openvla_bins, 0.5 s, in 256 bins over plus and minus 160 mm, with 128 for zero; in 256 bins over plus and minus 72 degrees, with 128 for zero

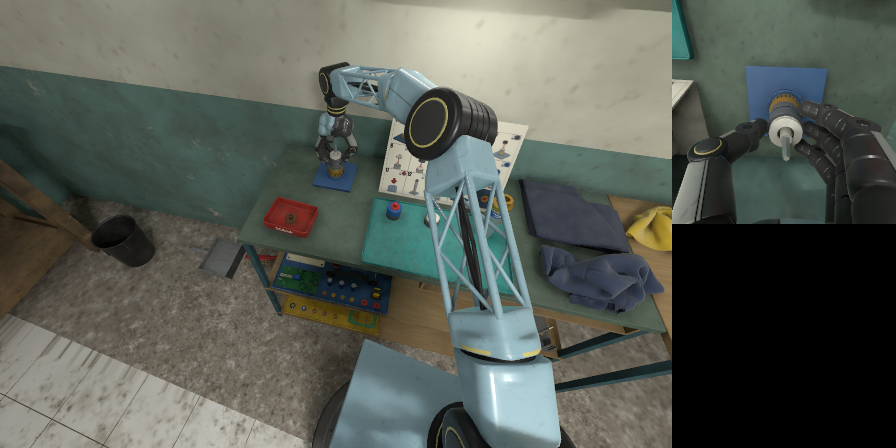R 1 -254 1038, 0 59 80, -97 -21 15, 45, tips 0 -33 176, 30 27 177, 0 35 179, -30 27 177. Camera 792, 0 -59 -81

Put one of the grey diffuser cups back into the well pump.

128 129 129 128 128 128 52 128 123 129 128 128 128 128 135 130 128 128 128
